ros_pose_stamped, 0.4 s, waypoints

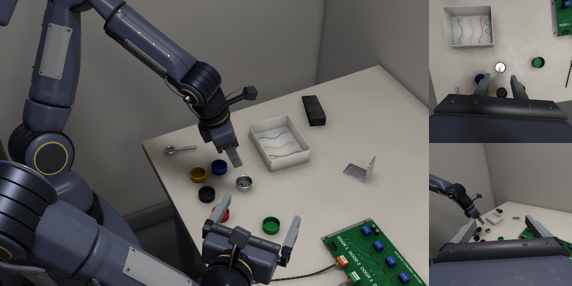R 334 -212 295, 75 64 -14, 64 -77 -5, 110. L 449 85 119, 29 -9 -95, -29 -96 0, 45. Camera 4 -724 1049, 32 64 -70, 88 -47 -3
right_pose: {position: {x: 0.3339, y: -0.2119, z: 0.2953}, orientation: {x: -0.714, y: -0.244, z: -0.611, w: 0.240}}
right_gripper: {position: 0.1100}
left_pose: {position: {x: 0.4491, y: 0.0847, z: 0.1187}, orientation: {x: 0.978, y: -0.142, z: 0.154, w: 0.023}}
left_gripper: {position: 0.0450}

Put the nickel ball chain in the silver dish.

finished: true
